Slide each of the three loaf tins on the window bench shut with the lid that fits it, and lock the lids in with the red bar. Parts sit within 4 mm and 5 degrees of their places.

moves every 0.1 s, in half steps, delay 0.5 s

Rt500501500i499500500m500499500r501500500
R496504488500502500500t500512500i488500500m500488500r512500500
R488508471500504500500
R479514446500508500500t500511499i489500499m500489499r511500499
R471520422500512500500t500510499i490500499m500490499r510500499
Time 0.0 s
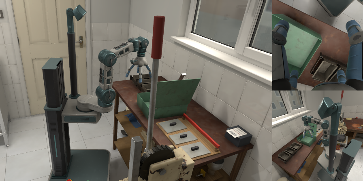C527 R516666630500600500494500600160t500407658i593500658m500593658r407500658e459621591

R466526408500518500500t500511500i489500500m500489500r511500500
R464526402500522500500t500513500i488500500m500488500r512500500
R464526402500524500500t500513500i488500500m500488500r512500500
R464528402498524501500t500512500i488500500m500488500r512500500
R463528403498526501500t500512500i488500500m500488500r512500500
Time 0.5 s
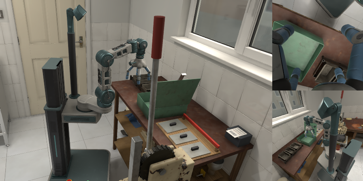C527 R514668623500600500498500600142t500420657i581500658m500581658r419500658e455621587

R463526403500528500500t500512500i488500500m500488500r512500500
R464526402500528500500t500512500i488500500m500488500r512500500e446504481
R463526400500528500500t500512500i488500500m500488500r512500500e451500481
R463526400500528500500t500512500i488500500m500488500r512500500
R463526403500528500500t500511500i488500500m500488500r512500500
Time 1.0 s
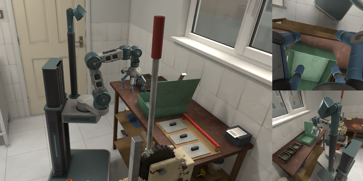C527 R504676597500600500519500598106t500439657i564500658m500564658r436500658e438623576

R466526403498528501500t500505500i488500500m500488500r512500500
R464526402498526501500t500504500i494500500m500494500r506500500
R466526403498522501500t500501500i498500500m500498500r502500500
R465526406500520500500t500506499i494500498m500494498r506500498
R471524417499518498500t500501500i498500500m500498500r502500500
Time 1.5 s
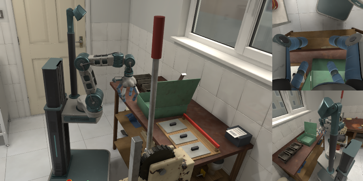C527 R496682574500600500540499591074t500456657i548500658m500548658r452500658e424623572

R475520429497514500500t500504499i492500498m500492498r508500498
R481514447497508500500t500498501i501500501m500501501r499500501
R488510464497504500500
R494506479498502501500i503500501m500503501r497500501
Rt500499500
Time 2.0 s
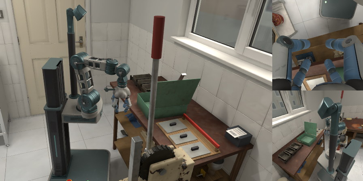C527 R486690546500600501561499579053t500465657i537500657m500537657r463500657e419623573

hold
hold
hold
R500498500
R500488500e495488496
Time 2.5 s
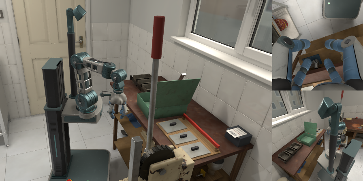C527 R482693535500600501565500576054t500464658i536500658m500536658r464500658e420622572

R500472500e495470496
R500458500e497458500
R500452500e498456501
R500456500e498458501
R498468501e500462500
